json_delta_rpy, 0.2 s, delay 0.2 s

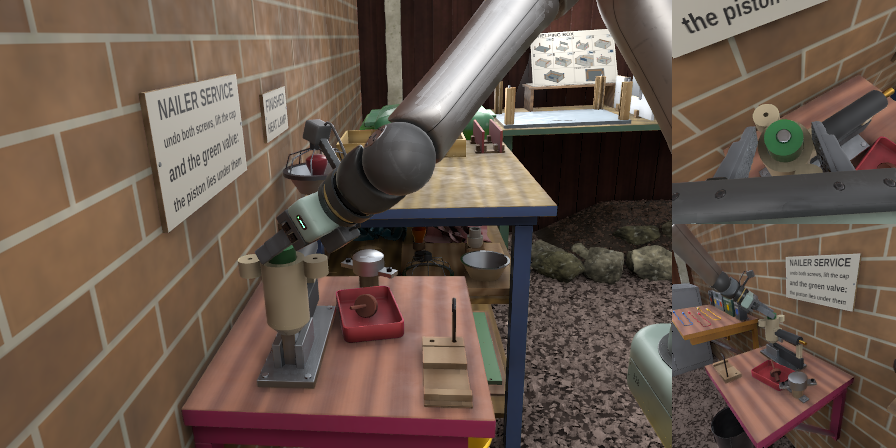R 606 -14 190, 71 -39 -58, -48 -88 0, 56. Camera 429 643 441, 15 -94 -32, -99 -13 -6

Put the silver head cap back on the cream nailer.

{"arm": {"position": {"x": -20.6, "y": -19.5, "z": 11.9}, "rotation": {"roll": 0.7, "pitch": -0.3, "yaw": -2.3}, "grip": 0.77}}
